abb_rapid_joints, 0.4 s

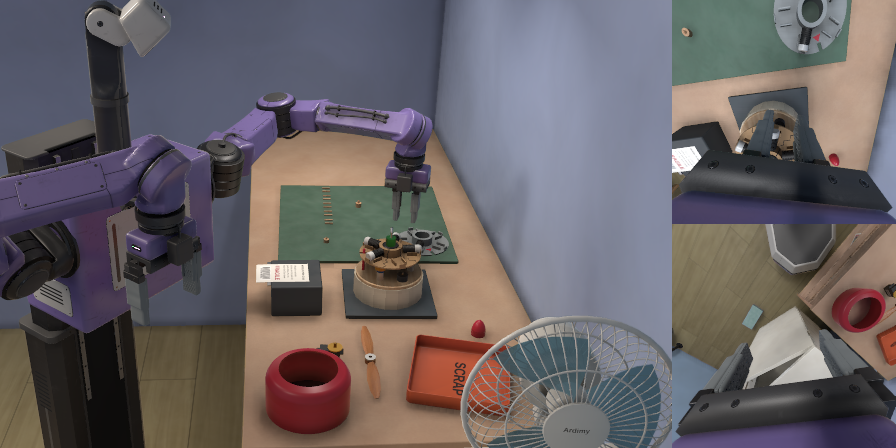R joints 152 53 62 116 -7 -121 98, 375 -199 1137, 0 0 -100, 0 100 0, 94. L joints 78 110 107 106 -46 -116 -36, 332 580 960, 0 1 -100, 94 33 0, 30. Torso joints 700. Base. Camera 1163 -920 1803, -50 74 -45, 82 58 3
T_ROB_R: MoveAbsJ [151.9,52.9,62.4,115.6,-7.3,-120.9,97.8], vmax, fine, tool0;
T_ROB_R: g_MoveTo 94.0;
T_ROB_L: MoveAbsJ [77.7,110.1,107.4,105.6,-46.2,-115.7,-35.7], vmax, fine, tool0;
T_ROB_L: g_MoveTo 30.0;
Set_torso [699.8];
Set_base [0.0,0.0,0.0];

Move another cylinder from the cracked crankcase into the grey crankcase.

T_ROB_R: MoveAbsJ [151.9,52.8,62.4,115.6,-7.3,-120.8,97.8], vmax, fine, tool0;
T_ROB_L: MoveAbsJ [76.8,109.0,109.6,113.6,-44.1,-116.5,-26.1], vmax, fine, tool0;
Set_base [-0.3,0.0,0.0];
